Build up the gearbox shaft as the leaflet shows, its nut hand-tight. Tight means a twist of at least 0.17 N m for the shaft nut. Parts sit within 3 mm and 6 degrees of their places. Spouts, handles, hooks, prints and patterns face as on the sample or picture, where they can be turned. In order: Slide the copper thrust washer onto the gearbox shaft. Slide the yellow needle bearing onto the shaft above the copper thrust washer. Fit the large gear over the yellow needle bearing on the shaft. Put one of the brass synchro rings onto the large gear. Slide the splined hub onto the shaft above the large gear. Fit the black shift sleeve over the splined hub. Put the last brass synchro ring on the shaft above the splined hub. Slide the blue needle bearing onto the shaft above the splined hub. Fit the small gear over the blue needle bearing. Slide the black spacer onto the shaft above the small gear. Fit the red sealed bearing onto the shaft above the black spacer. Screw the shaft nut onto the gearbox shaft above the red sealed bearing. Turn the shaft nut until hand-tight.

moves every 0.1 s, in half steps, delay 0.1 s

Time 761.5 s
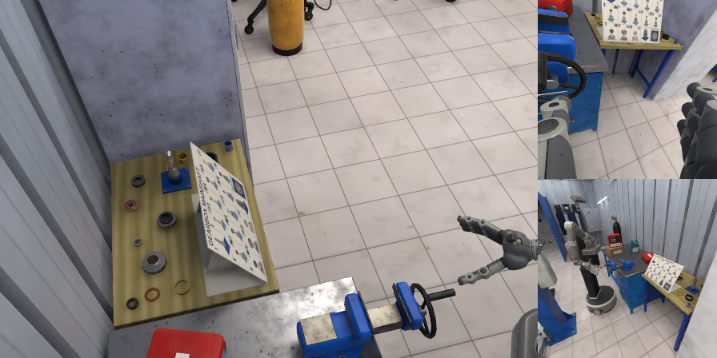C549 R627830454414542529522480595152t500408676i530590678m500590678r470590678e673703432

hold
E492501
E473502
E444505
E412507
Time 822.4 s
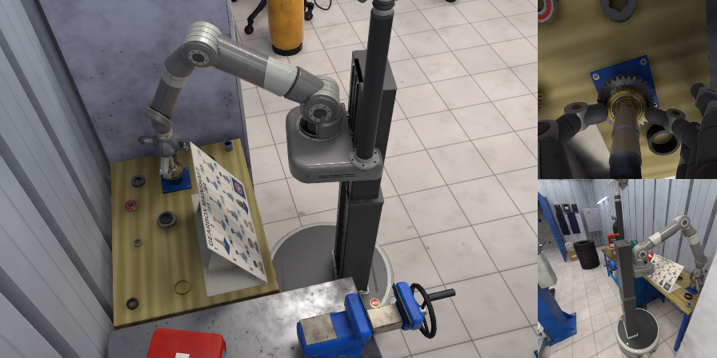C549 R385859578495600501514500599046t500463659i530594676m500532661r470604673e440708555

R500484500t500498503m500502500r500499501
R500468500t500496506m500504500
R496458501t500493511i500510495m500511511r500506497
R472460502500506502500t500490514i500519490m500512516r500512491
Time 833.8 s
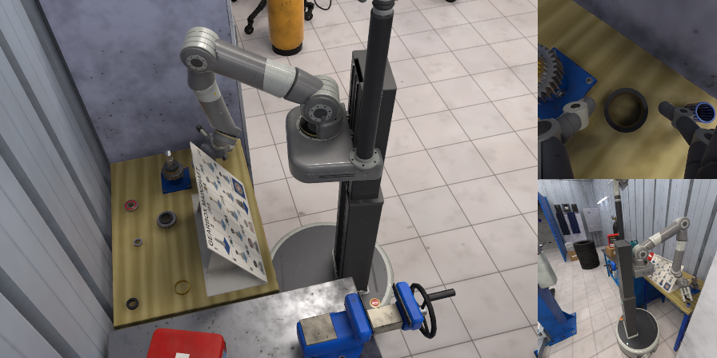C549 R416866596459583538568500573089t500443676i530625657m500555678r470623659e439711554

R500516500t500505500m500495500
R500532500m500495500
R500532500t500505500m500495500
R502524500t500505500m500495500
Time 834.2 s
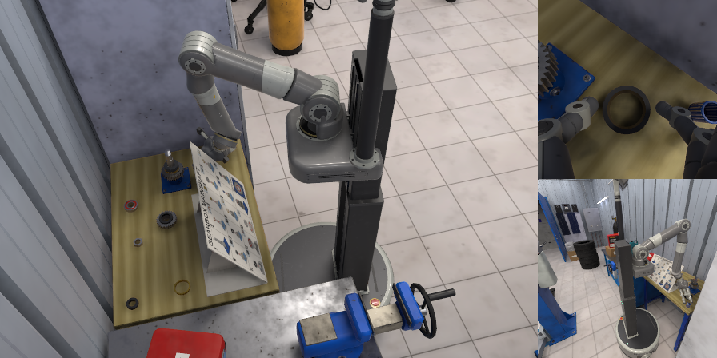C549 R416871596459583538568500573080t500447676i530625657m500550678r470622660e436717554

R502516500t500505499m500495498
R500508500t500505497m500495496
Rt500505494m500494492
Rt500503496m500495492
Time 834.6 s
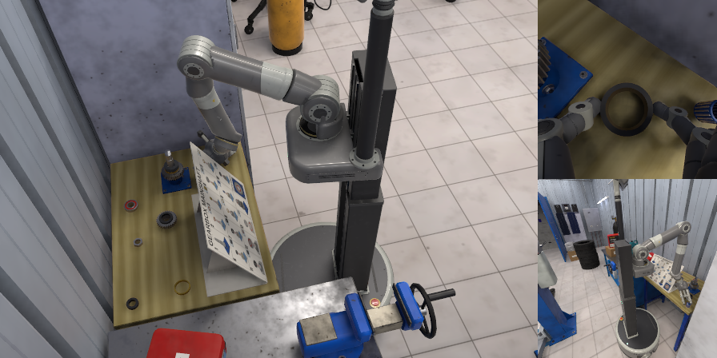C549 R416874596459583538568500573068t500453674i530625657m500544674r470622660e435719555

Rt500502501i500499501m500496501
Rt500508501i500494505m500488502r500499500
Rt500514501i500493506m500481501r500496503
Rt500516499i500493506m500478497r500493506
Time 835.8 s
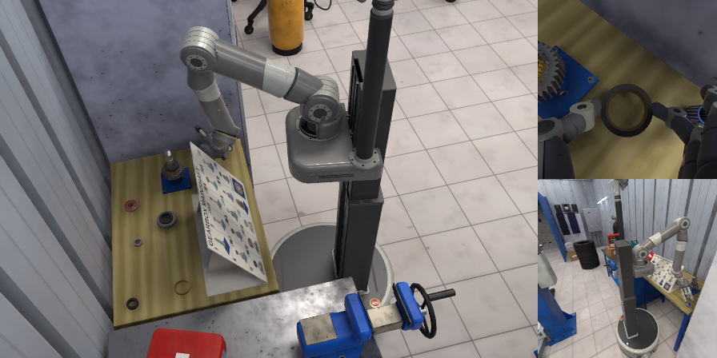C549 R414861595458583535564500577064t500454674i530603673m500542674r470607671e442706554

R470410488497470496500
R466412487498466498500
R467416483500464500500
R467418481501464504500
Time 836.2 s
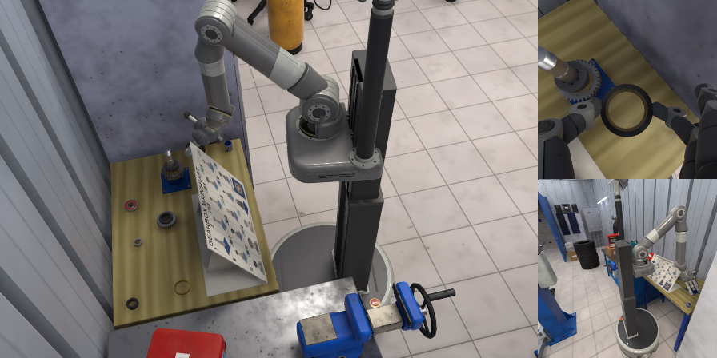C549 R408842592452584523543499590064t500454674i530599675m500542674r470608670e457688558

R462424475501464504500
R454436472501464504500
R445446470501464504500
R443460468498468502500
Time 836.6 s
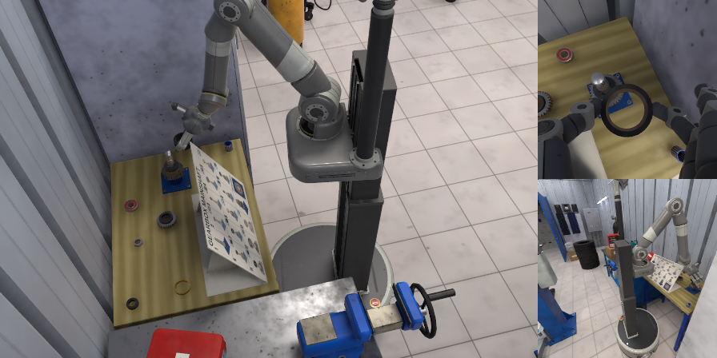C549 R398828585445583510517499599064t500454674i530599675m500542674r470608670e469679564

R445472468498472500500
R451490471498476500500
R460508476500480500500
R478530485500488500500e469526511
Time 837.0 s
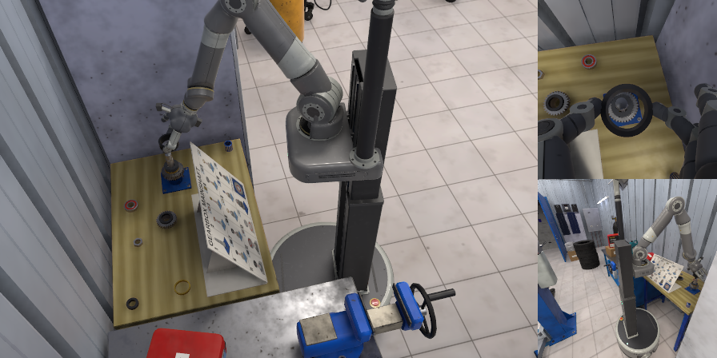C549 R387826579444583500498499600064t500454674i530599675m500542674r470608670e469680570

R491546493e457532498
R500562498e447542496
R502572500e443550496
R502568500500500500500e449550495
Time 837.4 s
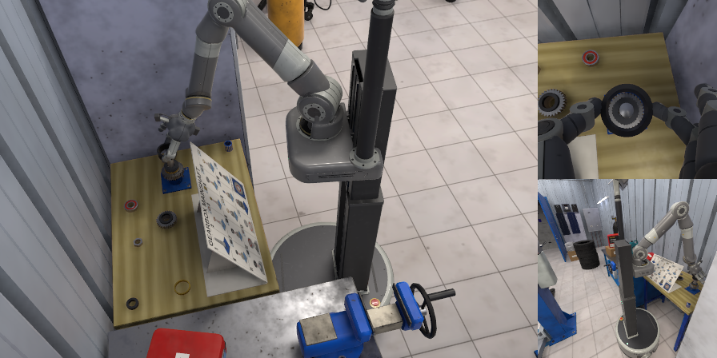C549 R386839578444583498496500600064t500454674i530599675m500542674r470608670e458689570

R502554500e459542496
R502526500e480522499
R502506502e494506499
Re500500498
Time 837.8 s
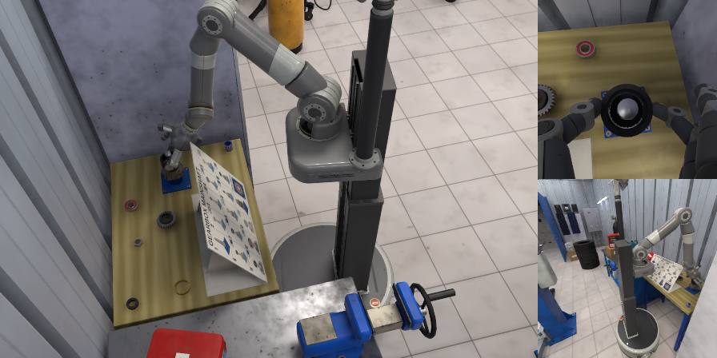C549 R386846578444583498496500600064t500454674i530599675m500542674r470608670e453695570

hold
R502500498
R502508498
R502518498
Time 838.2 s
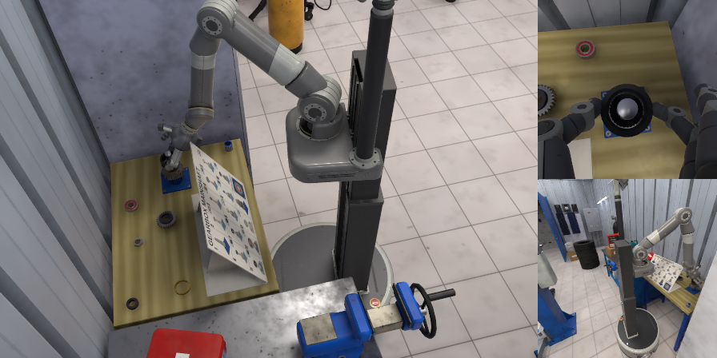C549 R386847578444583498496500600064t500454674i530599675m500542674r470608670e452696570

R502526500
R500528500
R500524500
R500518500
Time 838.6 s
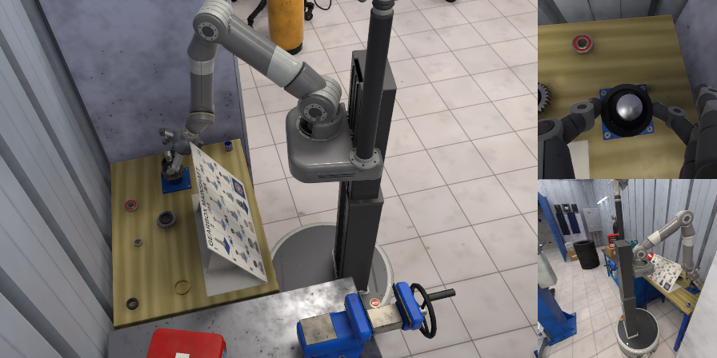C549 R386853578444583498496500600064t500454674i530599675m500542674r470608670e448700570

R502512500
hold
hold
hold
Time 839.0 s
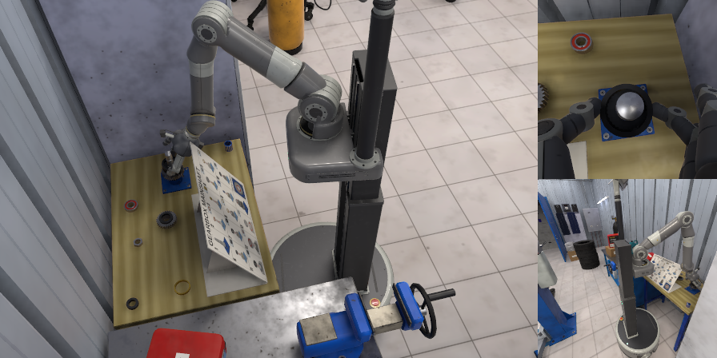C549 R386854578444583499496499600064t500454674i530599675m500541673r470608670e448701569

R500500500
R500494500
R500488500
R502484500
hold
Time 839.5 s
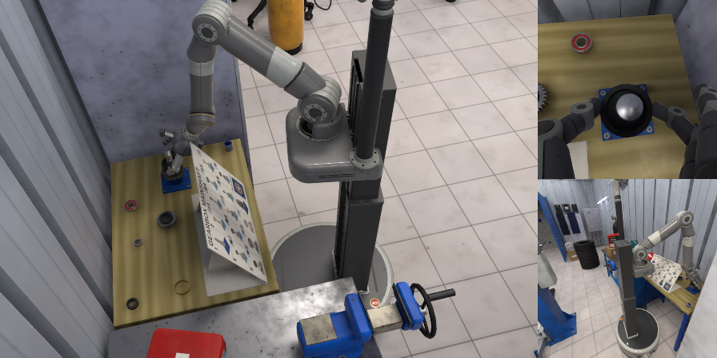C549 R386852578444583498496499600064t500454674i530599675m500541674r470608670e449699570

hold
hold
R500504500497500496500
R498510500497500492500
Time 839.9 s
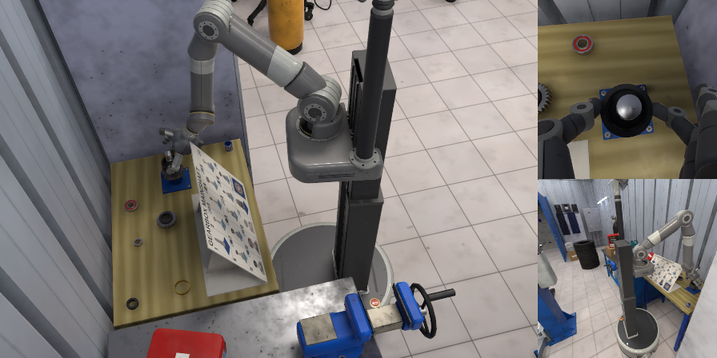C549 R386852578444583498496500600064t500454674i530599675m500542674r470608670e450699571

R498514500
R500512500e492512497
R502510500e491510495
hold
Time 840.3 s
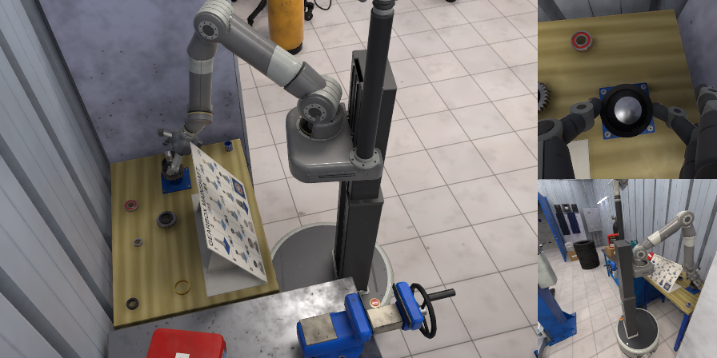C549 R386853578447585497496501600064t500454674i530599675m500541673r470608670e449700571

hold
hold
R500500500i500500499m500481497
R500494500
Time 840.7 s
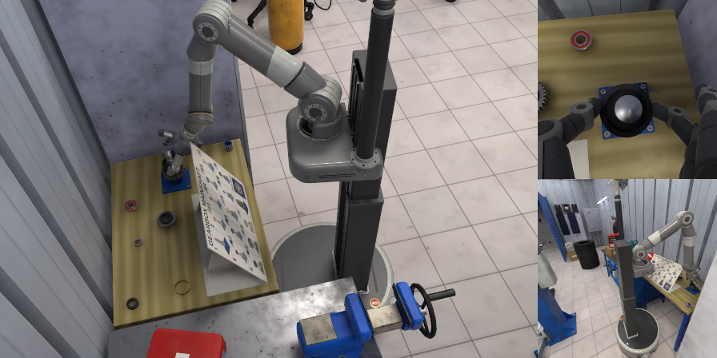C549 R386854578447585498496500600064t500454674i530599675m500541673r470608670e449700571

R500490500
R500486500i500496501
R500488500
hold
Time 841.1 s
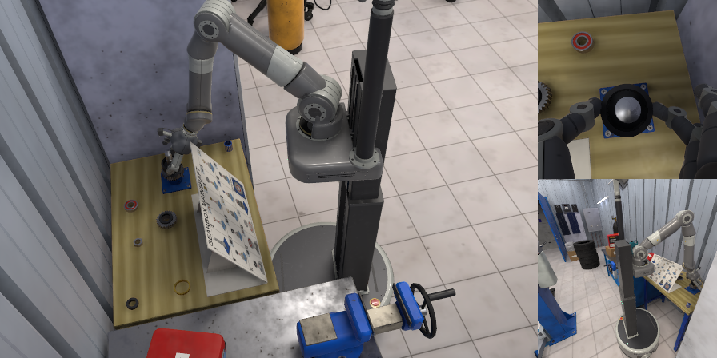C549 R386851578447585497496501600064t500454674i530597675m500542674r470608670e450698571

hold
R500506500
R502514500
R502516500
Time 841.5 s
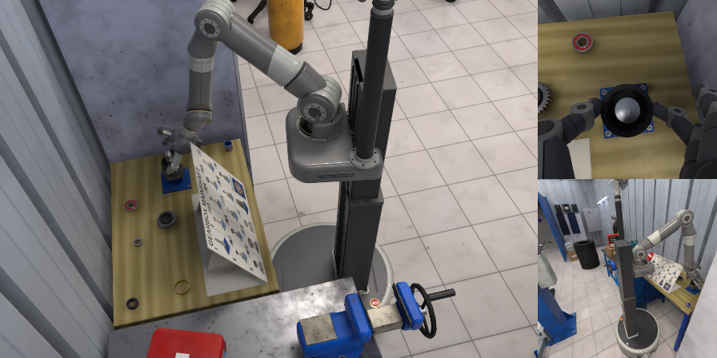C549 R386852578447585497496501600064t500454674i530595676m500542674r470608670e449700572

R500512500
hold
hold
R500508500493486497500
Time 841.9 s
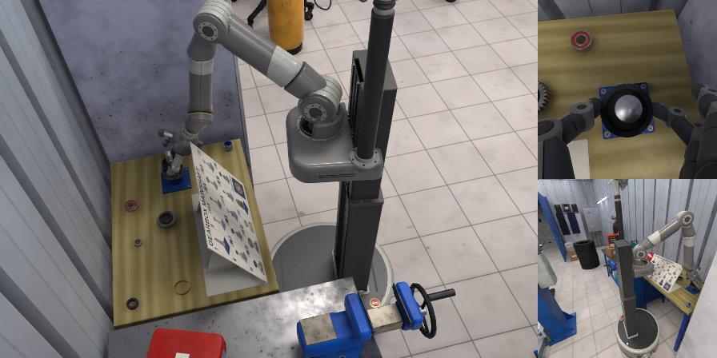C549 R386854578447584497496501600064t500454674i530595676m500541674r470608670e449700571

R500508502490472497500
R499508504494468499500
R498506502500472500500e515514550
R501506496506490501500
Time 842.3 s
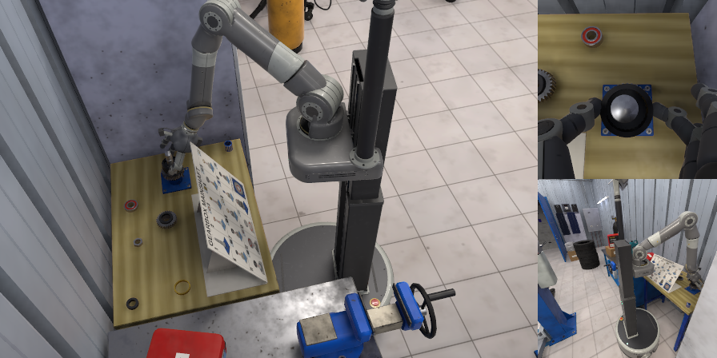C549 R386854578449585486478503598064t500454674i530595676m500542674r470608670e453703585

R503500493510510503500
R501498496510522503500
R502498498506530501500
R502498500500522500500m500478495
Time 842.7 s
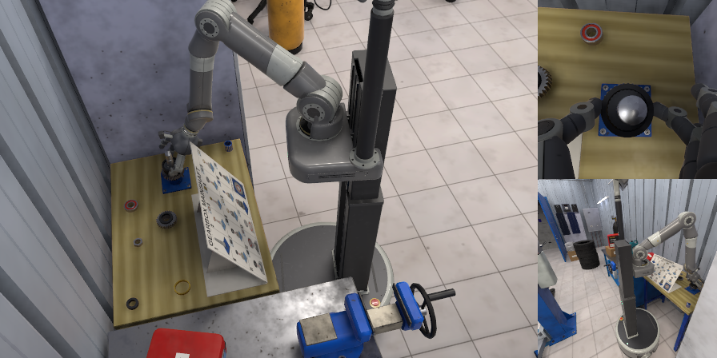C549 R386855578447585495486497599064t500455674i530595676m500543675r470608670e448701571

R500500502496496499500
R501500504494482499500
R501498504
R500498500500496500500
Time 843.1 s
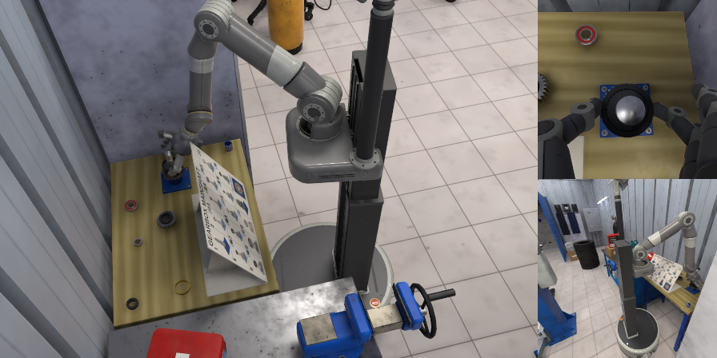C549 R386855578448585492485500599064t500455674i530595676m500542675r470608670e450702578

hold
hold
Rt500508499m500488498
R500496500t500501500m500499500
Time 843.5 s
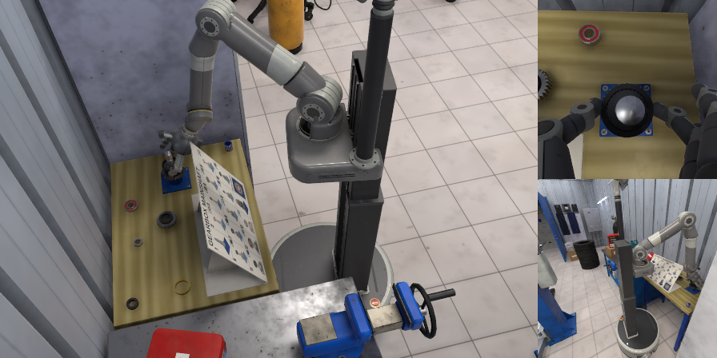C549 R386855578448585492484500599064t500455674i530595676m500542675r470608670e450702578

R500490498t500499502m500501502
R500482500t500497502m500502503
R500468500t500496502m500503503
R502462500t500495501i500507497m500505502r500504497
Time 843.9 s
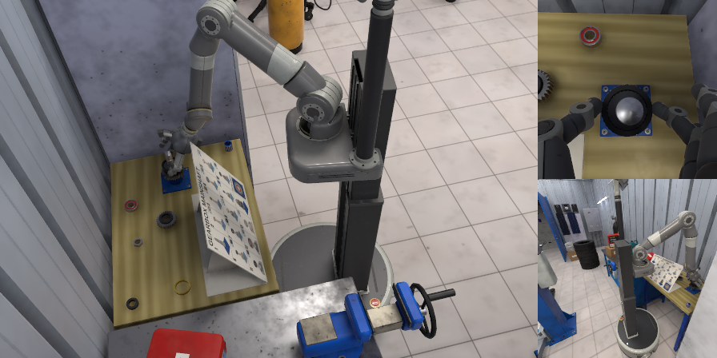C549 R385852578448585492484500599070t500452675i530595676m500545677r470608670e453698578

R502472500i500518490r500508494
Ri500518490m500504500r500510492
Rt500498500i500516490r500509493
Ri500512492
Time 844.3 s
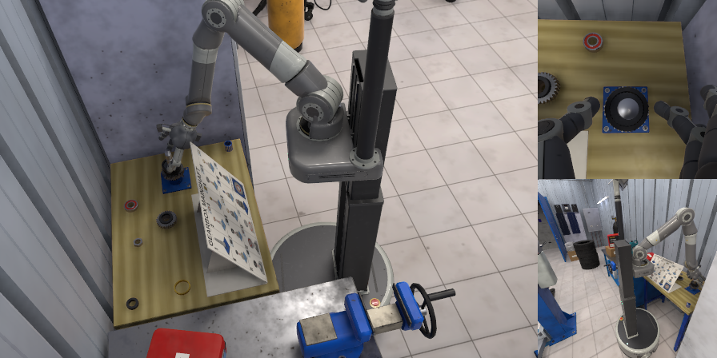C549 R386847578448585492484500599078t500448676i530610667m500550678r470612668e455696578

R500496500t500504498i500513491m500496498r500512490
R496478499t500505498
R485462494500498500500t500505497m500495497
R457462480500494500500t500505496m500495496
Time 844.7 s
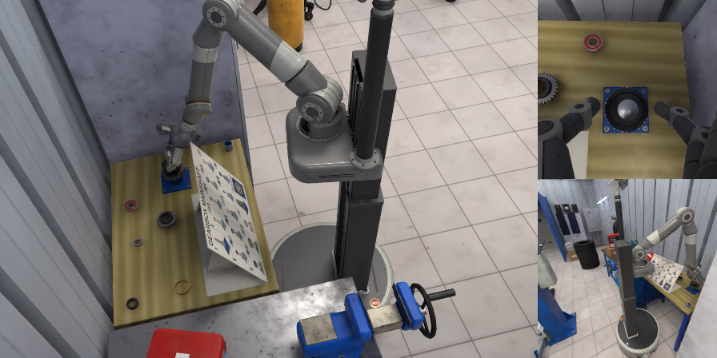C549 R385844578448585492484500599072t500451675i530624657m500547677r470620662e458693579

R432470461500492500500t500504500i500499500m500493499
R425486442500488498500t500502496i500501499m500497496
R434496425499486496500t500503499i500500499m500494499
R459502413501484494500t500509498i500499501m500488497r500499500
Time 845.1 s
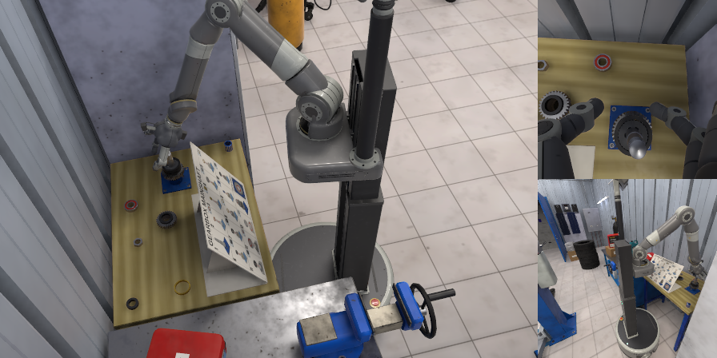C549 R371839568449585488477500597061t500456672i530621660m500540673r470621660e456696580

R484508403503484493500t500501500i500503497m500499500r500503497
R501512399503484493500t500505499i500501499m500493498r500501499
R511514397503484492500t500497500i500505496m500505500r500506494
R520518402504484489500t500503498i500502499m500496498r500503497
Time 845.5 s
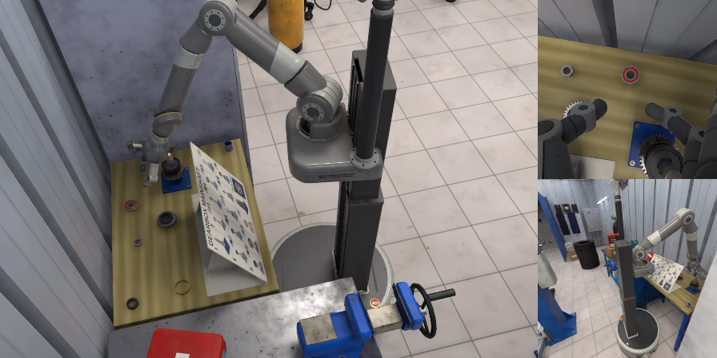C549 R368841546456588484465500594050t500460671i530619662m500534672r470618662e451698571

R526520403504484489500t500496498i500505496m500508499r500505496
R530520403505484491500i500504496r500508493e483508452
R531522407505484491500m500507500e483512454
R533526408505484491500r500504496e483516450
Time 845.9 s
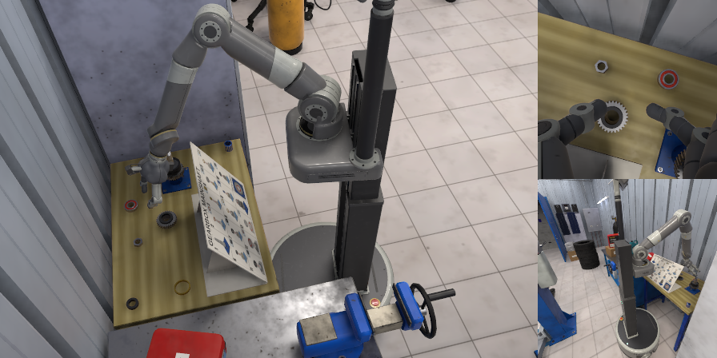C549 R374846525465592482454499589058t500458669i530623658m500540671r470622659e447700559

R535530406505482491500e480520448
R535532408505482491500e480522448
R533530410505482491500e482524446
R538532412505482491500e484526446
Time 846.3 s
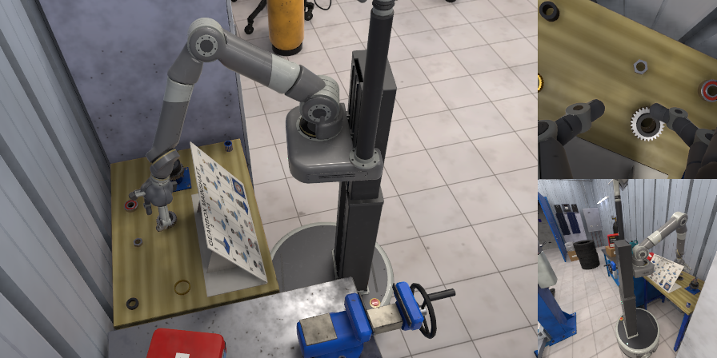C549 R382852504473595482442500582061t500457669i530625657m500541671r470624657e443704547

R540532411505482491500e486528443
R542532411507482493500e489528441
R542528411507484495500
R544528411505484495500
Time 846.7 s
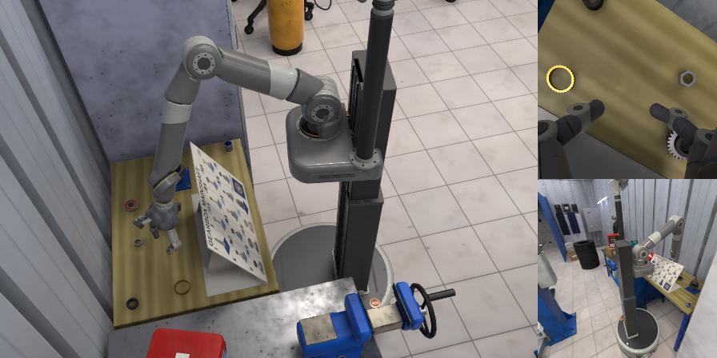C549 R391859485482597483432500573061t500457669i530625657m500541671r470624657e440710534

R544528413505484495500
R542532415505484495500
R539534420505486495500
R531534439503490495500
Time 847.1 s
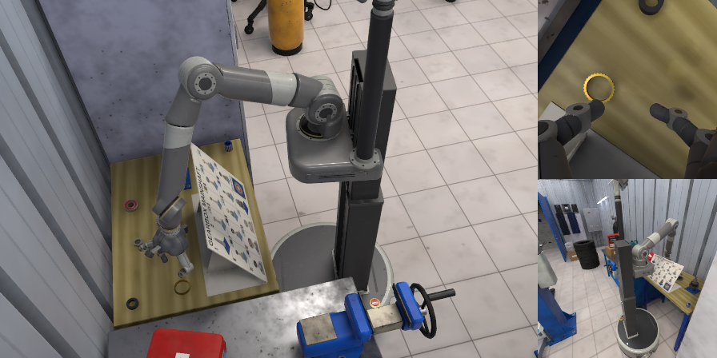C549 R400866466487598486423500564061t500457669i530625657m500541671r470624657e440718520

R521532463502494498500
R510520484e494520489
R501506496e496508501
hold
